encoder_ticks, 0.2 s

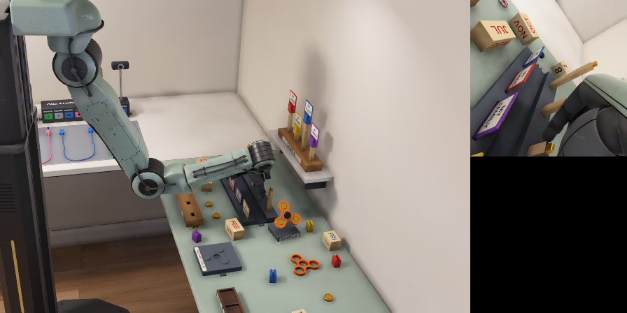R joints 3 21 90 44 -97 -92, 633 113 837, 30 10 -95, -9 99 7, 11, tips 20 35 148, 21 77 150, 8 52 90, -13 49 79. Torso joints 612. Base. Camera 259 -1563 1945, 14 85 -50, 99 -13 6
2086,2291,3075,2546,939,997,11,20,35,148,21,77,150,8,52,90,-13,49,79,612,0,0,2048

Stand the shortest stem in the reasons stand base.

2084,2291,3059,2543,954,986,7,20,38,148,22,73,150,8,53,89,-13,49,80,612,0,0,2048
